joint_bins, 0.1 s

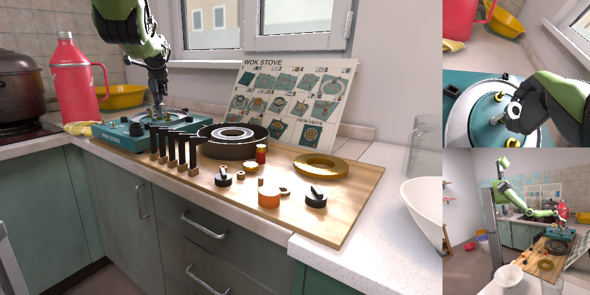R joints 37 -5 49 -49 -7, 684 -97 919, 2 -1 -100, 99 14 2, 30, tips 16 24 124, 24 69 125, 6 69 125, -10 43 55. Torso joints 867. Base. Camera -251 -325 1097, 94 0 -35, -1 -100 -2

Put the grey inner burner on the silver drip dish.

128 128 129 127 128 98 128 126 128 128 130 128 128 130 128 128 128 128 128 128 128 128
